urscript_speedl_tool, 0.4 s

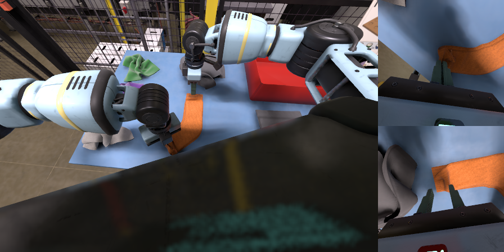R 20 425 408, -1 100 -1, -3 -1 -100, 38. L -88 435 160, -4 100 -4, 86 6 50, 2. Base. Head -17 63. Camera 489, 0 89 45, 100 0 0

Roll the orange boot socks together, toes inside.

speedl(in_tool([0.000, 0.000, 0.000, 0.00, 0.00, 0.00]), a=5) # right
rq_move(166) # right
speedl(in_tool([-0.003, 0.046, 0.000, 0.51, 0.00, -0.03]), a=5) # left
rq_move(255) # left
set_base([0.000, 0.000, 0.000])
set_head([0.00, 0.00])
